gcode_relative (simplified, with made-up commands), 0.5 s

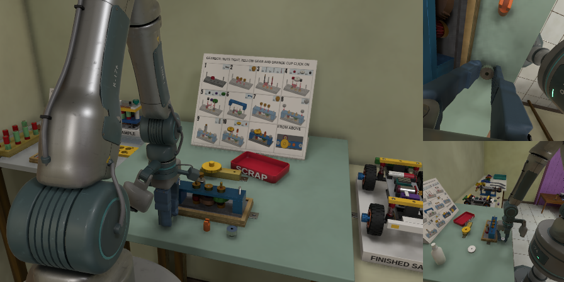R 378 -102 17, 0 0 -100, -93 36 0, 25. Base. Camera -412 -162 579, 91 -6 -40, -7 -100 0

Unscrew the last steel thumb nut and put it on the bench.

G91 G1 X0.6 Y0.5 Z-3.7 A0.0 B0.0 C0.0 S40.1
